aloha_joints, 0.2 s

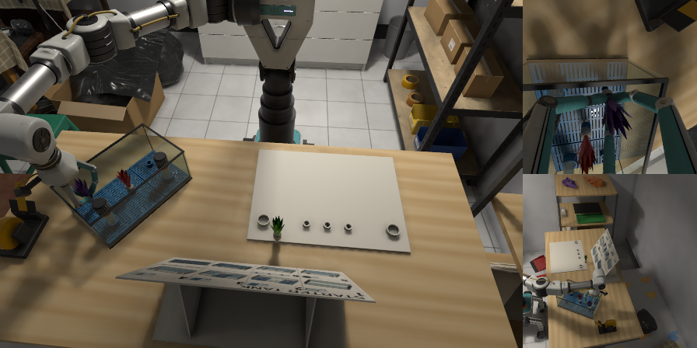R joints 105 43 -96 44 -93 104 -30, 665 -442 79, -21 -12 -97, -84 -48 24, 8, tips 0 -12 198, 9 4 199, -9 4 199. Torso joints 237. Base. Camera 1092 98 795, -61 -10 -79, -14 99 -2
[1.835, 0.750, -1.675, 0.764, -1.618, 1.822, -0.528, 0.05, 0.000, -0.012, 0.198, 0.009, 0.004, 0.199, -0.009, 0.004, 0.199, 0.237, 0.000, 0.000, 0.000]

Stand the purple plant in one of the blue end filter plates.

[1.831, 0.750, -1.676, 0.761, -1.618, 1.818, -0.530, 0.00, 0.000, -0.009, 0.197, -0.003, 0.002, 0.195, 0.003, 0.002, 0.194, 0.237, 0.000, 0.000, 0.000]
